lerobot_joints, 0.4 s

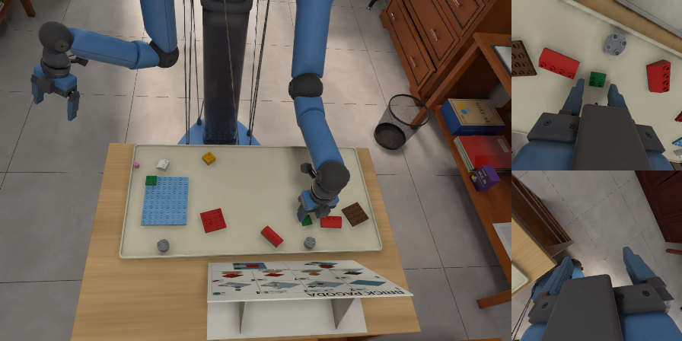R joints 57 -8 133 0 -105 -34, 268 -507 137, 19 -30 -94, -42 -89 19, 94. L joints 2 25 76 0 -102 8, 588 232 48, 0 0 -100, 17 -99 0, 46. Torso joints 691. Base. Camera 986 -70 949, -52 14 -84, 8 99 12
{"right_j1.pos": 57.3, "right_j2.pos": -7.7, "right_j3.pos": 133.5, "right_j4.pos": 0.1, "right_j5.pos": -105.1, "right_j6.pos": -33.5, "right_grip.pos": 100, "left_j1.pos": 1.9, "left_j2.pos": 25.5, "left_j3.pos": 76.2, "left_j4.pos": 0.2, "left_j5.pos": -101.7, "left_j6.pos": 7.8, "left_grip.pos": 49, "t1.pos": 691.2, "forward.pos": 0.0, "left.pos": 0.0, "turn_left.pos": 0.0}

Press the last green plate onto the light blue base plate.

{"right_j1.pos": 57.3, "right_j2.pos": -7.7, "right_j3.pos": 133.5, "right_j4.pos": 0.1, "right_j5.pos": -105.1, "right_j6.pos": -33.5, "right_grip.pos": 100, "left_j1.pos": 1.8, "left_j2.pos": 25.5, "left_j3.pos": 74.9, "left_j4.pos": 0.1, "left_j5.pos": -100.2, "left_j6.pos": 7.9, "left_grip.pos": 49, "t1.pos": 691.2, "forward.pos": 0.0, "left.pos": -0.1, "turn_left.pos": 0.0}
